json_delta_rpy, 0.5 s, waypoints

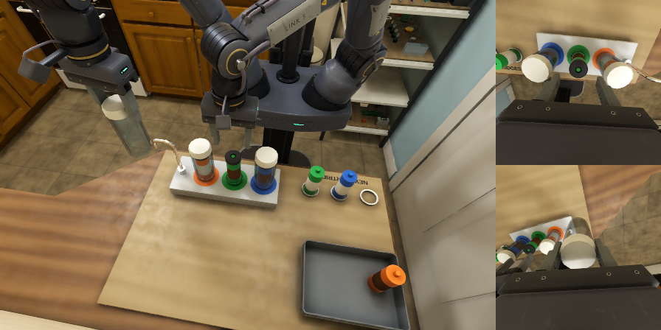R 488 -322 317, 0 0 -100, -16 -99 0, 56. L 435 -113 214, 0 0 -100, 2 -100 0, 64. Base. Camera 814 -12 660, -58 -9 -81, -17 98 1

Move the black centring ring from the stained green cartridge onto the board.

{"right": {"position": {"x": 0.0, "y": 0.0, "z": 0.3}, "grip": 0.42}, "left": {"position": {"x": 0.3, "y": 0.1, "z": -56.4}, "rotation": {"roll": 0.1, "pitch": 0.1, "yaw": -0.5}}}
